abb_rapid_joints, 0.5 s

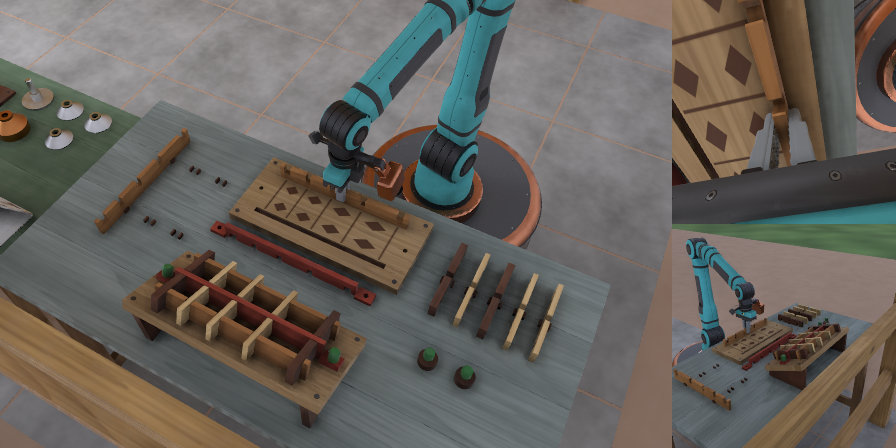R joints -2 -11 120 -1 71 -104, 526 17 51, 0 -1 -100, -96 -29 0, 11. Camera 1168 652 1175, -41 -42 -81, -71 70 0
MoveAbsJ [-2.4,-11.1,120.2,-0.5,70.5,-104.3], vmax, fine, tool0;
g_MoveTo 11.5;

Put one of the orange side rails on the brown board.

MoveAbsJ [-2.4,-11.1,120.2,-0.5,70.6,-104.3], vmax, fine, tool0;
g_MoveTo 37.3;
